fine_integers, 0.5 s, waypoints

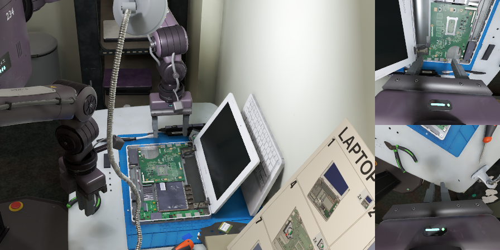R 369 -180 119, 0 0 -100, 82 -58 0, 14. L 475 182 84, 0 1 -100, -94 -34 -1, 72. Base. Camera 718 -893 916, -14 79 -59, 98 21 4
36894,-18002,11878,-27877,-14459,-24,1400,47498,18211,8441,-25686,17957,23,7195,0,0,0

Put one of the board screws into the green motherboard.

34199,957,7349,-24387,-19719,4,1400,47456,18236,8757,-25685,17956,28,7195,9,6,4
